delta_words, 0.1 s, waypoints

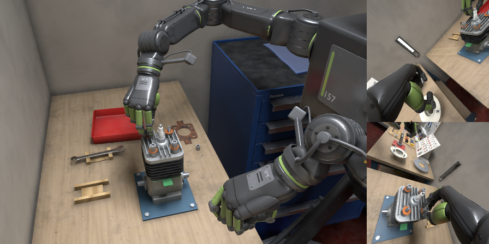R -92 504 687, -2 99 -10, -24 -10 -97, 4, tips 13 36 124, 24 55 125, 6 56 124, -10 40 61, -21 40 55. L 100 473 369, 0 100 0, 100 0 -1, 18, tips 17 -23 106, 17 -70 108, 6 -44 74, -10 -40 66, -21 -39 60. Base. Camera 706, 0 57 82, 100 0 0

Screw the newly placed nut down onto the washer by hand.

R left 1 near 1 tipaway 2 cw 16 tipright 1 close 4t503515495i498493497m500495498r500501498l500500498 L right 0 tipaway 0 open 1t500501500i500500500m500500499r500500500l500500500 B500500499
